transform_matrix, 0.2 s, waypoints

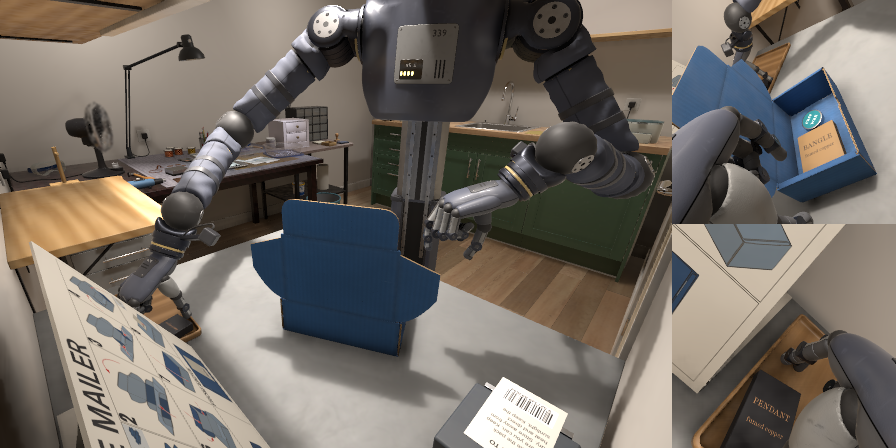R 574 -388 25, 2 7 -100, 96 -27 0, 96, tips 15 -10 123, 24 102 126, 6 104 125, -10 40 66, -22 39 59. L 382 97 180, 3 -15 -99, -16 97 -16, 34, tips 15 -13 124, 15 -81 125, 6 -43 74, -10 -40 66, -22 -39 59. Base. Camera 932 77 440, -87 -30 -39, -32 95 0
right matrix: 0.268 0.963 0.018 0.574 0.961 -0.269 0.066 -0.388 0.068 -0.001 -0.998 0.025; gripper: 0.096; thumb: 0.015 -0.010 0.123; index: 0.024 0.102 0.126; middle: 0.006 0.104 0.125; ring: -0.010 0.040 0.066; little: -0.022 0.039 0.059
left matrix: -0.986 -0.162 0.032 0.382 -0.165 0.974 -0.153 0.097 -0.007 -0.156 -0.988 0.180; gripper: 0.034; thumb: 0.015 -0.013 0.124; index: 0.015 -0.081 0.125; middle: 0.006 -0.043 0.074; ring: -0.010 -0.040 0.066; little: -0.022 -0.039 0.059
base: 0.000 0.000 0.000

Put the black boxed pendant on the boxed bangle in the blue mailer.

right matrix: 0.269 0.963 0.020 0.574 0.961 -0.269 0.065 -0.388 0.068 0.001 -0.998 0.024; gripper: 0.072; thumb: 0.015 0.006 0.124; index: 0.024 0.092 0.125; middle: 0.006 0.092 0.126; little: -0.021 0.039 0.060
left matrix: -0.986 -0.162 0.032 0.382 -0.165 0.974 -0.153 0.097 -0.006 -0.156 -0.988 0.180; ring: -0.011 -0.040 0.066; little: -0.021 -0.039 0.059
